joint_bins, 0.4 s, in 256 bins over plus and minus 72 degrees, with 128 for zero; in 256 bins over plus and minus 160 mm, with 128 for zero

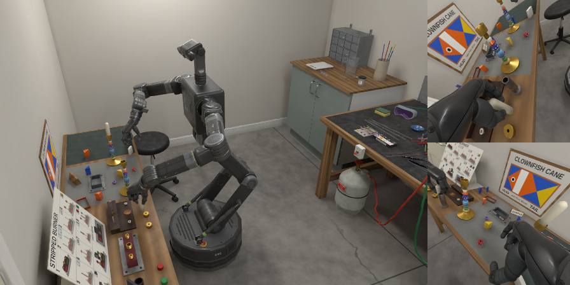R joints 73 39 -78 123 -129 65 -107, 404 -6 982, -11 32 -94, 94 34 0, 37, tips 15 11 113, 15 83 114, 6 43 74, -10 40 66, -22 39 60. L joints 95 78 -113 90 122 -45 -55, 444 413 908, 0 0 -100, -65 76 0, 14, tips 15 -33 124, 24 -62 125, 6 -62 125, -10 -40 65, -21 -39 59. Torso joints 325. Base. Camera 522 1670 1943, -29 -81 -51, -94 34 -1

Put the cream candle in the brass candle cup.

128 128 128 128 128 128 128 98 128 128 128 128 128 128 128 128 128 128 128 128 128 128 128 133 128 132 130 124 121 135 0 128 127 128 128 129 128 128 129 128 128 128 126 128 128 126 128 128 128 128
